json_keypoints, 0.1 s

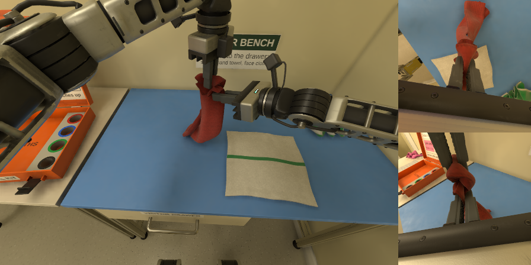R 483 -52 1041, 58 77 -27, 80 -60 1, 4. L 501 -28 1072, 0 0 -100, 80 -59 0, 8. Base. Head 0 48. Camera 119 0 1295, 67 0 -74, 0 -100 0
{"right": {"points": [413.9, -144.6, 1073.5, 473.6, -45.0, 1040.7, 493.1, -59.7, 1040.9]}, "left": {"points": [500.5, -28.1, 1192.1, 511.7, -36.2, 1072.1, 489.3, -19.7, 1072.1]}, "base": [0.0, 0.0, 0.000], "head": [0.000, 0.837]}

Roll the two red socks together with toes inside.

{"right": {"points": [413.3, -144.1, 1073.4, 474.2, -45.6, 1040.7, 490.3, -57.5, 1040.8]}, "left": {"points": [504.5, -22.5, 1204.7, 523.5, -36.9, 1084.8, 485.6, -8.9, 1084.7]}, "base": [0.1, 0.0, 0.000]}
